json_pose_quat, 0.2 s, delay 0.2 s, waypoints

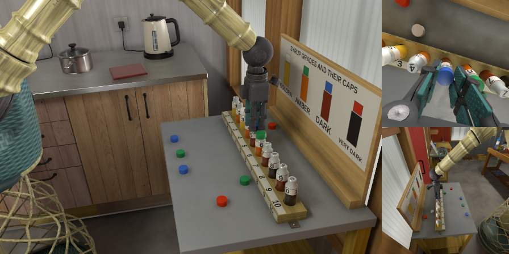R 773 -472 975, 0 1 -100, -39 -92 -1, 26. Base. Camera 126 -1179 1497, 44 76 -49, 84 -53 -7
{"arm": {"position": [0.773, -0.472, 0.975], "rotation": [0.003, -0.980, 0.200, 0.002], "gripper": 0.026}, "base": [0.000, 0.000, 0.000]}

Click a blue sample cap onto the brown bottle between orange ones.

{"arm": {"position": [0.773, -0.472, 0.974], "rotation": [0.002, -0.980, 0.200, 0.004], "gripper": 0.039}}
